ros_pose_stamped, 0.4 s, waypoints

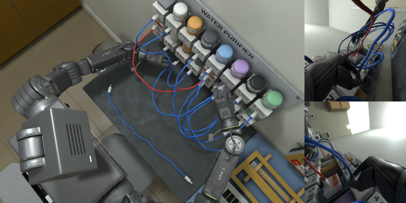R 562 -120 309, 62 60 -50, 1 63 78, 4, tips 13 27 105, 13 50 106, 6 37 56, -9 35 50, -18 34 45. L 563 116 146, 61 -63 -48, 0 61 -79, 4, tips 12 -27 105, 15 -49 106, 6 -38 52, -9 -35 47, -18 -35 43. Base. Camera 183 -177 1286, 17 19 -97, 74 -67 0
right_pose: {position: {x: 0.5623, y: -0.1201, z: 0.3086}, orientation: {x: 0.146, y: 0.853, z: 0.404, w: 0.296}}
right_gripper: {position: 0.0041}
right_thumb: {thumb_x: 0.0134, thumb_y: 0.0267, thumb_z: 0.1047}
right_index: {index_x: 0.0132, index_y: 0.0503, index_z: 0.1056}
right_middle: {middle_x: 0.0058, middle_y: 0.0366, middle_z: 0.0555}
right_ring: {ring_x: -0.0086, ring_y: 0.0354, ring_z: 0.0498}
right_little: {little_x: -0.0179, little_y: 0.0340, little_z: 0.0451}
left_pose: {position: {x: 0.5630, y: 0.1155, z: 0.1456}, orientation: {x: -0.145, y: 0.849, z: -0.419, w: 0.289}}
left_gripper: {position: 0.0040}
left_thumb: {thumb_x: 0.0122, thumb_y: -0.0267, thumb_z: 0.1048}
left_index: {index_x: 0.0152, index_y: -0.0487, index_z: 0.1062}
left_middle: {middle_x: 0.0056, middle_y: -0.0379, middle_z: 0.0522}
left_ring: {ring_x: -0.0088, ring_y: -0.0353, ring_z: 0.0473}
left_little: {little_x: -0.0183, little_y: -0.0351, little_z: 0.0425}
base: {forward: 0.0000, left: 0.0000, turn_left: 0.000}

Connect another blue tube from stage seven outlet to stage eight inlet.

right_gripper: {position: 0.0000}
right_thumb: {thumb_x: 0.0142, thumb_y: 0.0333, thumb_z: 0.1028}
right_index: {index_x: 0.0138, index_y: 0.0450, index_z: 0.1045}
right_middle: {middle_x: 0.0057, middle_y: 0.0366, middle_z: 0.0556}
right_ring: {ring_x: -0.0087, ring_y: 0.0355, ring_z: 0.0498}
right_little: {little_x: -0.0174, little_y: 0.0340, little_z: 0.0451}
left_pose: {position: {x: 0.5650, y: 0.1147, z: 0.1468}, orientation: {x: -0.167, y: 0.839, z: -0.410, w: 0.317}}
left_gripper: {position: 0.0000}
left_thumb: {thumb_x: 0.0142, thumb_y: -0.0406, thumb_z: 0.1006}
left_index: {index_x: 0.0159, index_y: -0.0351, index_z: 0.1013}
left_ring: {ring_x: -0.0089, ring_y: -0.0355, ring_z: 0.0472}
left_little: {little_x: -0.0180, little_y: -0.0351, little_z: 0.0424}
